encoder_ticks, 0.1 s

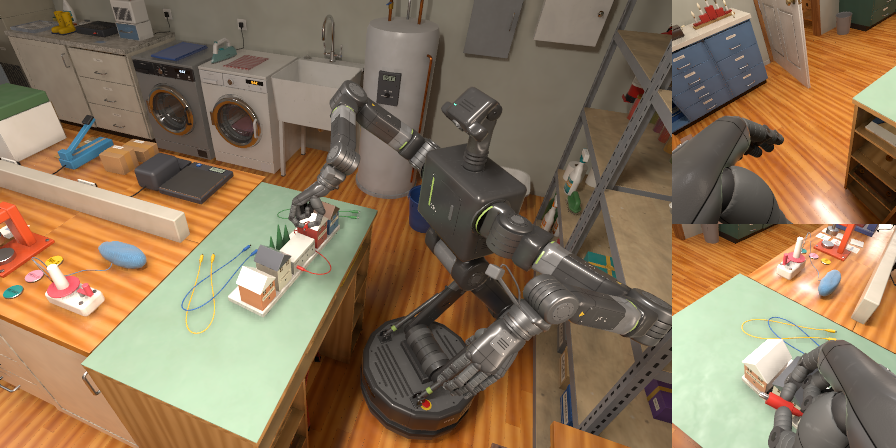R joints 129 24 -111 103 -94 68 -61, 506 -20 1146, 11 40 -91, 87 -48 -11, 0, tips 17 36 106, 19 56 108, 7 45 63, -10 43 56, -22 42 50. L joints 98 112 -71 121 92 -71 50, 327 472 1132, 21 -35 -91, -86 -50 0, 96, tips 15 12 123, 21 -106 124, 4 -106 125, -13 -107 122, -28 -104 102. Torso joints 309. Base. Camera 736 817 1865, -28 -73 -63, -94 34 2
3519,2316,786,3215,973,2821,1352,0,17,36,106,19,56,108,7,45,63,-10,43,56,-22,42,50,3166,3318,1246,3430,3093,1243,2616,96,15,12,123,21,-106,124,4,-106,125,-13,-107,122,-28,-104,102,309,0,0,2048

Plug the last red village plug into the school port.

3483,2252,830,3052,1023,2794,1174,0,20,57,93,23,36,94,7,45,63,-10,43,56,-21,42,50,3166,3318,1245,3430,3093,1243,2615,96,15,12,123,21,-106,124,4,-106,125,-13,-107,122,-28,-104,102,309,0,0,2048
